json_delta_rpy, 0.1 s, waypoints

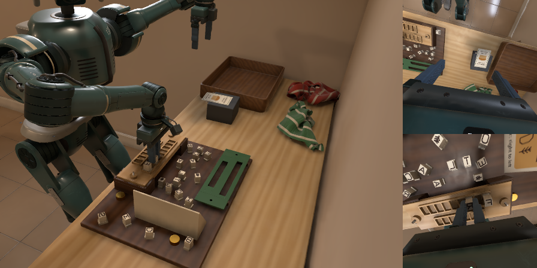R 376 -111 90, 0 0 -100, 0 -100 0, 15. L 356 278 335, 0 0 -100, 0 100 0, 110. Base. Camera 781 -811 715, -29 78 -55, 92 38 6

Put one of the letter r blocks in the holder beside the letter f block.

{"right": {"position": {"x": 0.0, "y": 0.0, "z": 0.5}, "rotation": {"roll": -0.2, "pitch": 0.2, "yaw": 0.0}, "grip": 0.23}, "left": {"position": {"x": 0.1, "y": -0.6, "z": 0.0}}, "base": {"forward": 0.3, "left": -0.7, "turn_left": 0.0}}
